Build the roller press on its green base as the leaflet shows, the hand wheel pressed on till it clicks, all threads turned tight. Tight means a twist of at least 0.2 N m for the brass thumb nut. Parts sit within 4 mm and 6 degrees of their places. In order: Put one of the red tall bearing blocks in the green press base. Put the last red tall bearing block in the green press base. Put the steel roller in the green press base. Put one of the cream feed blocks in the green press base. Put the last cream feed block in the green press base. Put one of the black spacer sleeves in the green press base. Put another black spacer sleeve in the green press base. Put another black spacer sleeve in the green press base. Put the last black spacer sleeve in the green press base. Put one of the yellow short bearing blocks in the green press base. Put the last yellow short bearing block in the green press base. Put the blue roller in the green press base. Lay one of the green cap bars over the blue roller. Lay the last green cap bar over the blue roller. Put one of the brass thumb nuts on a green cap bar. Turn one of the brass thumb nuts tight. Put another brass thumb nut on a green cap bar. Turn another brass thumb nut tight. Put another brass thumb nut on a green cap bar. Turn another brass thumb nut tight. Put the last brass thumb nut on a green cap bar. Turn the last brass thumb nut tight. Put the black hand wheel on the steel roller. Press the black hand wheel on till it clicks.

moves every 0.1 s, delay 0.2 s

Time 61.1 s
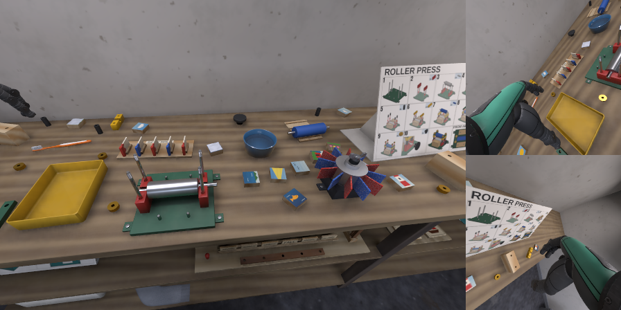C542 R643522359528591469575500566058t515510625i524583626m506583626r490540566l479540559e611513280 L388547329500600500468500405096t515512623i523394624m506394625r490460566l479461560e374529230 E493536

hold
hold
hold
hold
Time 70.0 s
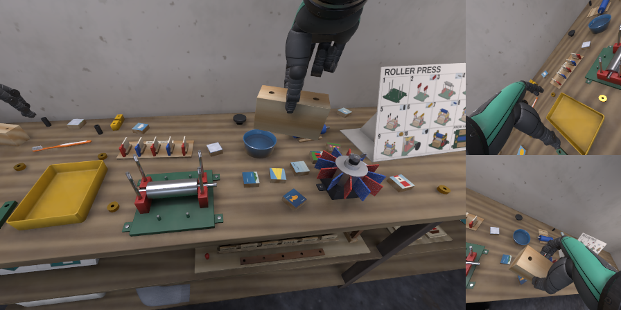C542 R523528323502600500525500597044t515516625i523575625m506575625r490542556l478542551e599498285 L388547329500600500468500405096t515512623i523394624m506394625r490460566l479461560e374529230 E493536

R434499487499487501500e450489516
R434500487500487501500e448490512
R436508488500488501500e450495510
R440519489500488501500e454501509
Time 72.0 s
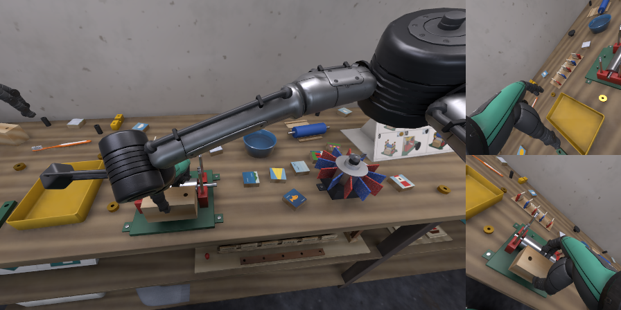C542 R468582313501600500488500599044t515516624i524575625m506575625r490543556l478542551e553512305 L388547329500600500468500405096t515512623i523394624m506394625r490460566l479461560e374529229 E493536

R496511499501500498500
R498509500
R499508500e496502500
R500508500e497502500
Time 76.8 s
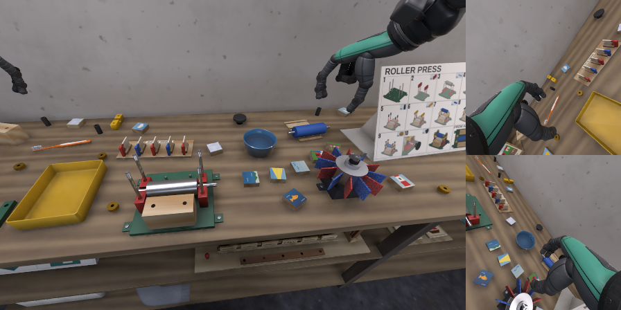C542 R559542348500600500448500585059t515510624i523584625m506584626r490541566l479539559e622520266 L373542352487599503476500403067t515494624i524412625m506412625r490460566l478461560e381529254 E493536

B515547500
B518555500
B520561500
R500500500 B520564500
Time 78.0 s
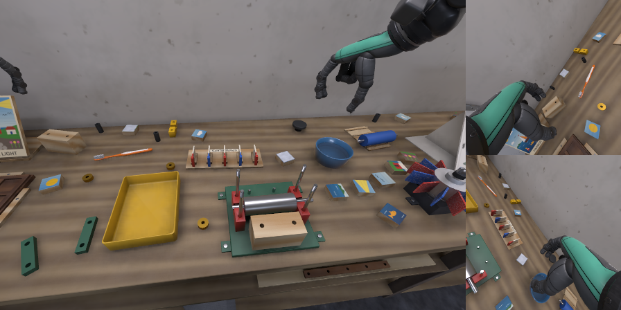C542 R559542348500600500448500585059t515510624i523584625m506584626r490541566l479539559e623520265 L373543352488599503476500403067t515494624i524412625m506412625r490460566l478461560e383529253 E493536

hold
hold
hold
hold
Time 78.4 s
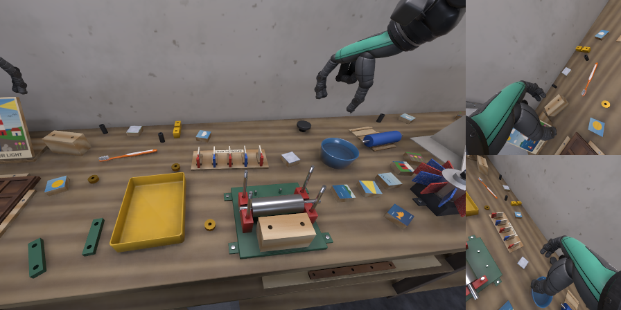C542 R559542348500600500448500585059t515510624i523584625m506584626r490541566l479539559e622520265 L373542352487599503476500403067t515494624i524412625m506412625r490460566l478461560e381529254 E493536

hold
hold
hold
hold
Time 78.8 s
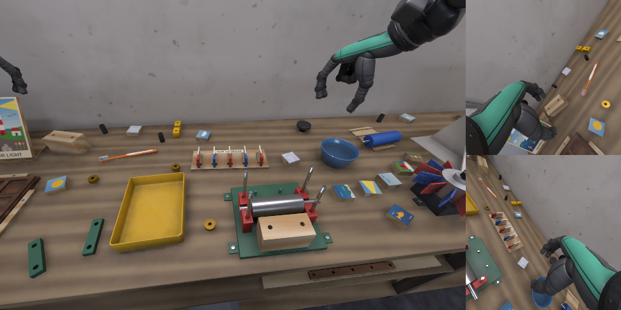C542 R559542348500600500448500585059t515510624i523584625m506584626r490541566l479539559e623520265 L373542352487599503476500403067t515494624i524412625m506412625r490460566l478461560e382529254 E493536

hold
R499501500 L499501500
R500506500e500511503 L500506500e500510503
R500513501e500522506 L500514501e501521506
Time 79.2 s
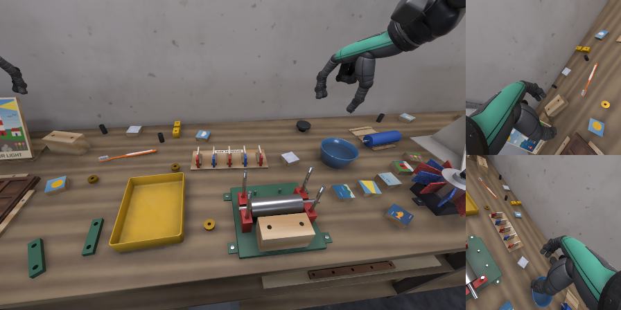C542 R559542348500600500448500585059t515510624i523584625m506584626r490541566l479539559e622520265 L373542352487599503476500403067t515494624i524412625m506412625r490460566l478461560e381529254 E493536

R501521501499500500500e500529507 L501522501499500500500e501530507
R500525502e500530505 L500525502e499531505
R500526501e501532506 L499527501e498532505
R500523500e500532506 L499524500e498532505
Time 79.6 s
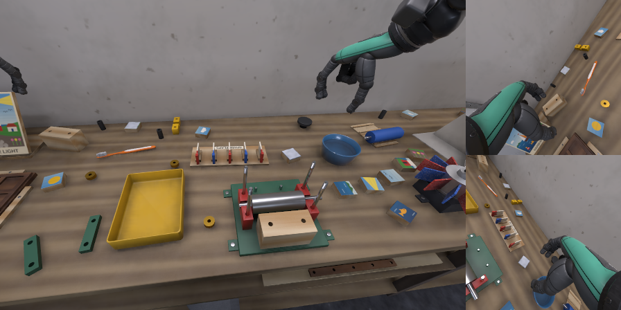C543 R559543347500600500448500585059t515510624i523584625m506584626r490541566l479539559e622524266 L373543351487599503476500403067t515494624i524412625m506412625r490460566l478461560e382533254 E493536

R500519500e500528506 L499520499e498528505
R500520500e500526505 L500520499499500499500e498527505
R500521500499500500500e500528506 L500520500e498528506
R500524500e500531506 L500523500e498531506
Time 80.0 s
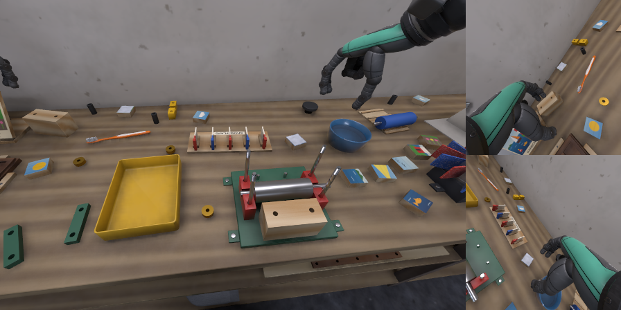C546 R559543343500600499448501585059t515510624i523584625m506584626r490541566l479539559e623526263 L374543347487599502476499403067t515494624i524412625m506412625r490460566l478461560e382535251 E493536

R500521500e500530506 L500521501e498530504
R500519500e501528505 L500520500e498528504
R500519499e501527505 L500519499e497528505
R500520499e501529506 L500520499e497530505
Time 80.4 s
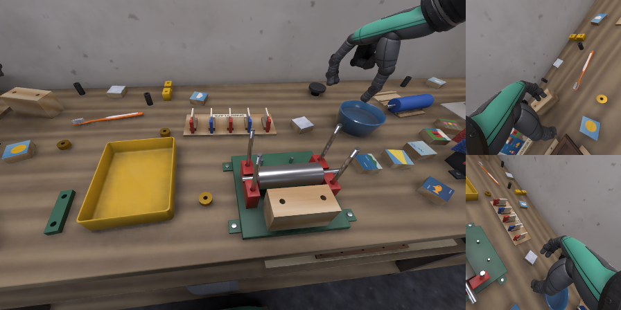C549 R560541338500600498448501585059t515510624i523584625m506584626r490541566l479539559e624526260 L374541342488599502476499403067t515494624i524412625m506412625r490460566l478461560e381536248 E493536

R500521499e501532506 L500521500e497533506
R500522499e500533507 L500521499e498534507
R500518499501500500500e500532508 L500517498501500500500e498532508
R500511498e499530510 L500510498e499528509
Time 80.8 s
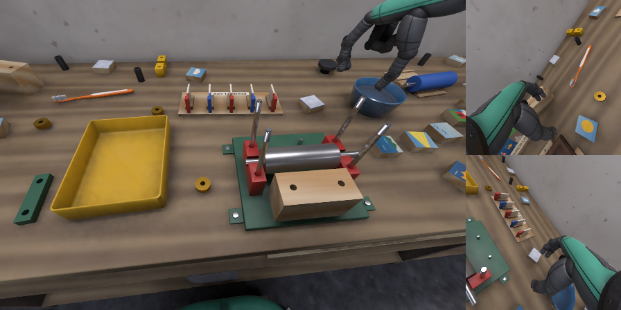C551 R561537333500600499448501585059t515510624i523584625m506584626r490541566l479539559e625527258 L375538338488599502476499403067t515494624i524412625m506412625r490460566l478461560e381537246 E493536

R500503498501500500500e498520509 L500502498e501518508
R501499498e498509505 Le502507506
L500497499
R500501499
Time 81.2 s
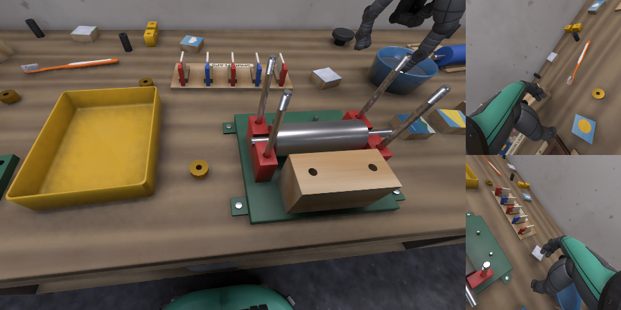C555 R561530326500600500448500585059t515510624i523584625m506584626r490541566l479539559e625525255 L376530331488599503476500403067t515494624i524412625m506412625r490460566l478461560e381535243 E493536

hold
hold
R505497501 L498501505500499501500
R513491501 L494500511501499502500
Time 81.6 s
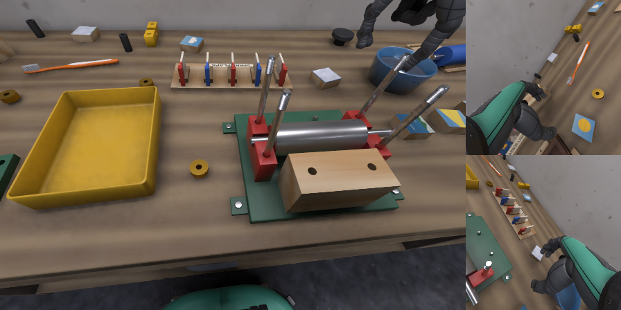C555 R562530327500600500448500585059t515510624i523584625m506584626r490541566l479539559e625526255 L376530331488599503476500403067t515494624i524412625m506412625r490460566l478461560e381535244 E493536

R525483503 L487499522501498504500
R536475505 L481500534501496506500
R545469506 L478499541501496507500
R549466507 L477499542501496507500
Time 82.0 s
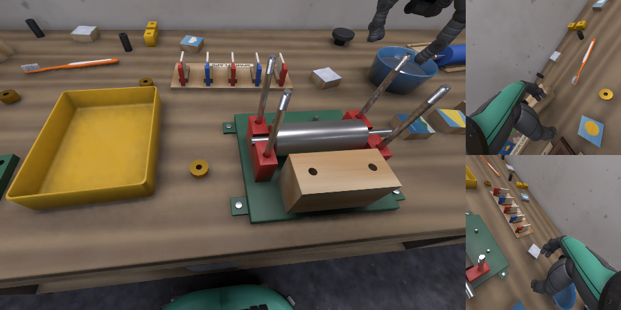C555 R567526327500600500448500585059t515510624i523584625m506584626r490541566l479539559e626525255 L373530336485599503477500403067t515494624i524412625m506412625r490460566l478461560e383534248 E493536

R550466506 L480499535501496506500
R549466506 L486499525502497505500
R548467506 L492499514
R545468506e490483518 L496500506
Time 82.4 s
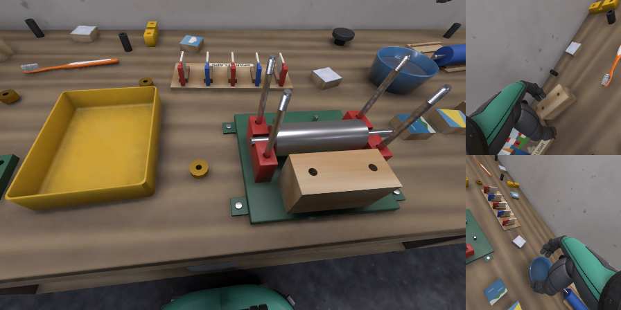C555 R586512330499600500448500585059t515510624i523584625m506584626r490541566l479539559e624523257 L364529352477597503483499401067t515494624i524412625m506412625r490460566l478461560e391526261 E493536

R537474505e492480513
R527481503e494484508
R515489502500500499500e495491506
Re498495503
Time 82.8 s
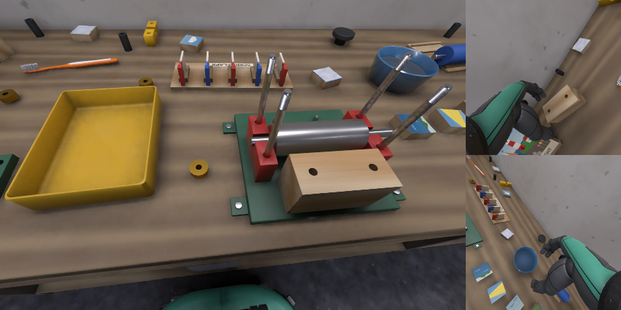C555 R604499332499600500448500585059t515510624i523584625m506584626r490541566l479539559e621517263 L361528356474597504485500401067t515494624i524412625m506412625r490460566l478461560e393524264 E493536

hold
hold
hold
R500500500
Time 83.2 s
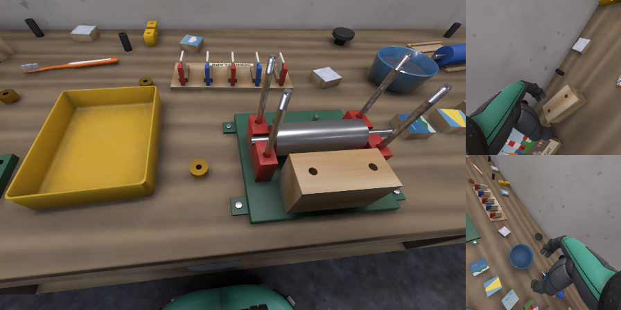C555 R608497333500600500448500585059t515510624i523584625m506584626r490541566l479539559e620515265 L361529356474597504485500401067t515494624i524412625m506412625r490460566l478461560e393524264 E493536

L501501501
L505506504
L509512507
L510518508
L508521506501499500500
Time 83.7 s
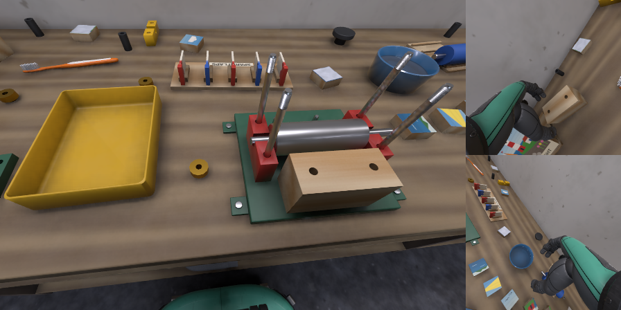C555 R608496333500600500448500585059t515510624i523584625m506584626r490541566l479539559e620515265 L362529356474597504485500401067t515494624i524412625m506412625r490460566l478461560e393525264 E493536

L504520503
L501516500
L500509499
hold
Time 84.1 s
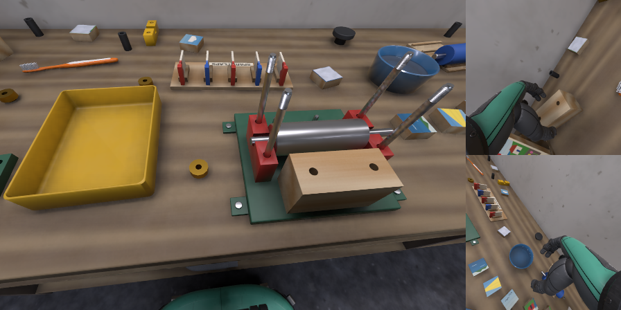C555 R608497333500600500448500585059t515510624i523584625m506584626r490541566l479539559e620515265 L365537359474596505485501401067t515494624i524412625m506412625r490460566l478461560e393530263 E493536

hold
Lt500496500i500503500m500503500
Lt500491500i500509500m500509500
L500500500t500488500i500512500m500512500
Lt500488500i500512500m500512500
